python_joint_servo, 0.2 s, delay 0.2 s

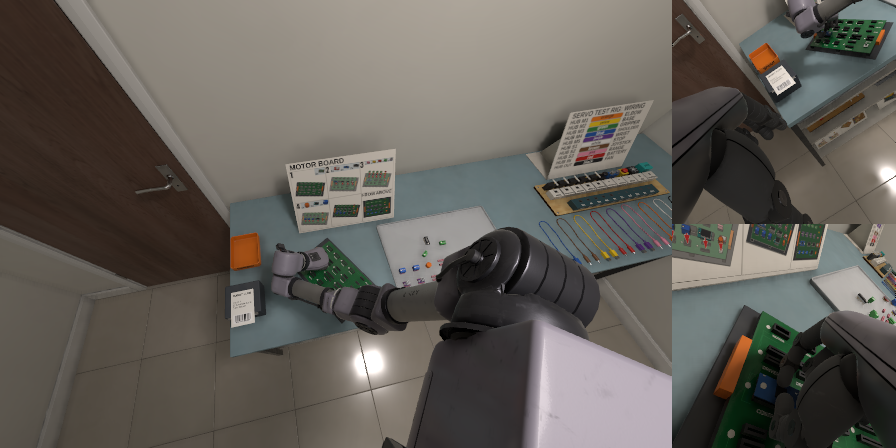R joints 15 -4 52 -34 -91 130, 407 -339 29, 0 -1 -100, -52 -85 1, 0, tips 15 36 108, 22 56 109, 5 44 63, -12 43 56, -28 40 51. L joints 3 47 139 74 -100 -6, 346 280 369, -23 8 -97, -55 81 20, 96, tips 15 12 123, 26 -105 124, 5 -106 125, -16 -106 122, -40 -102 103. Torso joints 659. Base. Head -64 60. Camera 189 -60 936, 22 -45 -87, -90 -44 0
right.servo_j([0.270, -0.065, 0.909, -0.601, -1.583, 2.266])
right.gripper.move(0.000)
right.move_thumb(0.015, 0.036, 0.108)
right.move_index(0.022, 0.056, 0.109)
right.move_middle(0.005, 0.044, 0.063)
right.move_ring(-0.012, 0.043, 0.056)
right.move_little(-0.028, 0.040, 0.051)
left.servo_j([0.060, 0.817, 2.431, 1.296, -1.744, -0.099])
left.gripper.move(0.096)
left.move_thumb(0.015, 0.012, 0.123)
left.move_index(0.026, -0.105, 0.124)
left.move_middle(0.005, -0.106, 0.125)
left.move_ring(-0.016, -0.106, 0.122)
left.move_little(-0.040, -0.102, 0.103)
torso.move(0.659)
base.move(0.000, 0.000, 0.000)
head.move(-1.118, 1.049)

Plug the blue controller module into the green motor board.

right.servo_j([0.246, -0.068, 0.958, -0.605, -1.590, 2.260])
right.move_thumb(0.019, 0.057, 0.096)
right.move_index(0.021, 0.037, 0.096)
right.move_middle(0.005, 0.045, 0.063)
right.move_little(-0.028, 0.041, 0.051)
left.servo_j([0.060, 0.821, 2.432, 1.300, -1.742, -0.096])
